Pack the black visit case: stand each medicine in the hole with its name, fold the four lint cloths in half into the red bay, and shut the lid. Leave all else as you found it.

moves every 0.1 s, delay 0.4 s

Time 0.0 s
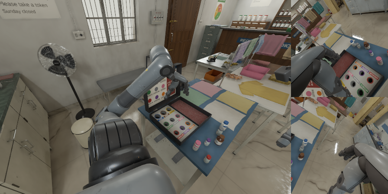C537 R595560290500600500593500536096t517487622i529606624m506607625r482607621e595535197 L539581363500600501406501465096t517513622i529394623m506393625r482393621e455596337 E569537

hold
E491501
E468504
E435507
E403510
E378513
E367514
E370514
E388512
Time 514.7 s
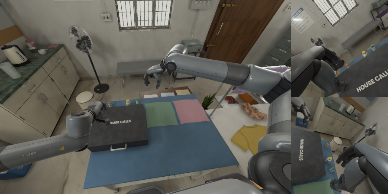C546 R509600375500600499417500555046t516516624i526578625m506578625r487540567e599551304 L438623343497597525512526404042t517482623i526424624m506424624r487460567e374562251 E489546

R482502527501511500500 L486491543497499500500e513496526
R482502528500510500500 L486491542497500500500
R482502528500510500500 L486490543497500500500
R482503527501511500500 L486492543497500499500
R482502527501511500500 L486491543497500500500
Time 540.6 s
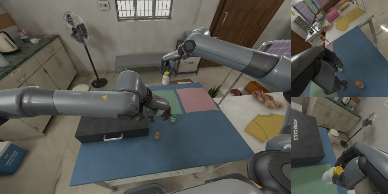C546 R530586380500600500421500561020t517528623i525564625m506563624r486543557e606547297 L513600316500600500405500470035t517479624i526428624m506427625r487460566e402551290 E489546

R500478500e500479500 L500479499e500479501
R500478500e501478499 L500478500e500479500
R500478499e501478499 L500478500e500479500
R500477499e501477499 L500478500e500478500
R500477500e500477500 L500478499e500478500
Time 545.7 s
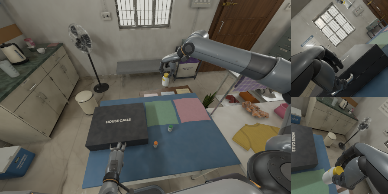C546 R530588380500600500421500561020t517528623i525564625m506563624r486543557e606547297 L466659300495579561497561421029t517476623i526430625m506431624r487460567e387597247 E489546

L497503499503498499500
hold
hold
hold
L499503505
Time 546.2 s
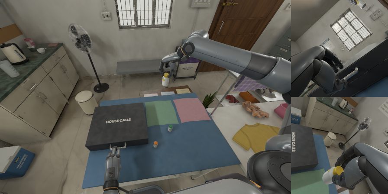C546 R530588380500600500421500561020t517528623i525564625m506563624r486543557e606547297 L460664300490565575508576435029t517476623i526430625m506431624r487460567e392604244 E489546

L499507509
L498509512
L498511514
L498512515
L498511514
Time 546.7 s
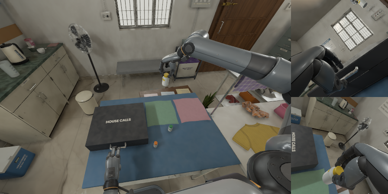C546 R530588380500600500421500561020t517528623i525564625m506563624r486543557e606547297 L460665301490564576508577436029t517476623i526430625m506431624r487460567e393604244 E489546

L498508511
L499505507
L500503503
Lm500499501
hold
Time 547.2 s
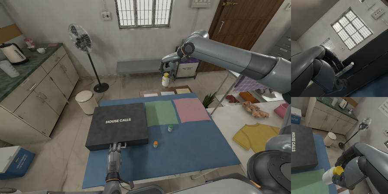C546 R530588380500600500421500561020t517528623i525564625m506563624r486543557e606547297 L459671309490564576508577436029t517476623i526430625m506431624r487460567e395606246 E489546

Rt500515496m500494498 L499502503499500500500
Lt500498500i500502500m500502500
Lt500496500i500504500m500504500
Li500504500
Lt500497500i500505500m500504500
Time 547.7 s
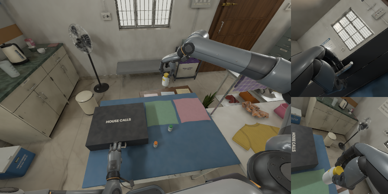C546 R530587380500600500421500561020t517528623i525564625m506563624r486543557e606547297 L459671310490564577508577437029t517476623i526430625m506430624r487460567e396606247 E489546

Lt500497500i500505500m500504500
Rt503515496m500493497 Li500505500m500503501
Lt500497500i500505500m500503501
Lt500497500i500505500m500503501
L500500500t500497500i500505500m500504500
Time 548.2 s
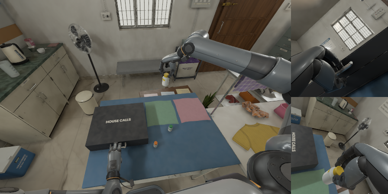C546 R530588380500600500421500561020t516528623i525564625m506563625r486543557e606547297 L459672310490564576508577437019t517472623i525436625m506436624r487460567e396606247 E489546

Lt500497500i500505500m500505500
Lt500497500i500505500m500505500
Lt500496500i500505500m500505500
Li500501500m500505500
Lt500496500i500500499m500503500
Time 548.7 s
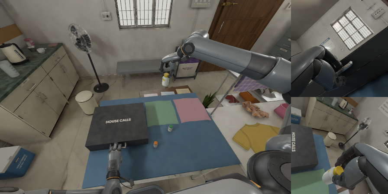C546 R530588380500600500421500561020t517528623i525564625m506563624r486543557e606547297 L459672310490564576508577436009t517468623i524443625m506442625r487460567e396606247 E489546

Lt500496500
Lt500496500
Lt500496501
Lt500499500i500502500m500502499
Lt501493497i500505498m500505497r500500498
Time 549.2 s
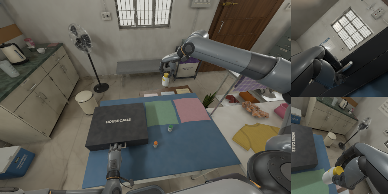C546 R530588380500600500421500561020t517528623i525564625m506563624r486543557e606547297 L459672310490564576508576436000t517463623i524445625m506448625r487460567e396606247 E489546

L500498499t502485493i499509496m500509495r500500497
L500493499499500500500t502482492i499511496m500510495e497496504
L500486499498500500500r500500497
L500475501497500499500r500500497
L500467503496500499500i499510496r500500497
L499463505495500499500t502483493r500500497
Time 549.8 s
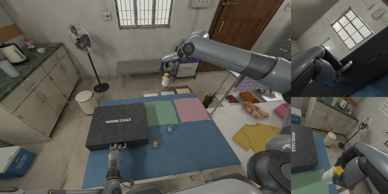C546 R530588380500600500421500561020t517528623i525564625m506563624r486543557e606547297 L459672310490565576508576436000t517458623i524446624m506450624r487460565e396606247 E489546

L499463507495500499500e484479504
L499464508496500499500r500499497e486479505
L499465510496500500500e488481504
L498464512496500500500e489481504
L498465513496500499500r500499499e489480504
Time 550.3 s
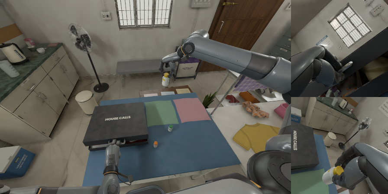C546 R530588380500600500421500561020t517528623i525564625m506563624r486543557e606547297 L458659312491570571509571430000t517458623i524447624m506451624r487460561e389599248 E489546

L498467514496500499500e491481505
L497467516496500499500e492481505
L497467518496500499500e492480506
L497468519496500499500
L497470520496500500500
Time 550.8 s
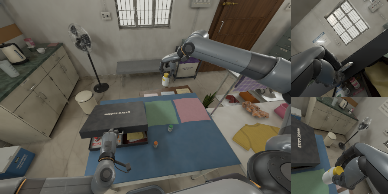C546 R530588380500600500421500561020t517528623i525564625m506563624r486543557e606547297 L458642319491577564510564424000t517458622i524447624m506451624r487459558e383588250 E489546

L496471521496500500500
L496470522495500499500
L496471523495500499500e498479511
L496473525496500500500e499479513
L496474526496500500500e499482511
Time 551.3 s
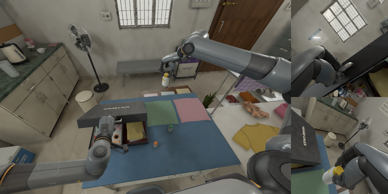C546 R530588380500600500421500561020t517528623i525564625m506563624r486543557e606547297 L456626329492582556511557418000t517458622i524447624m506451624r487458557e379578254 E489546

L495475527496500499500e501482511
L495476528496500499500
L495478529496500499500
L494479530496500499500
L494481530496500500500m500508495r500499499
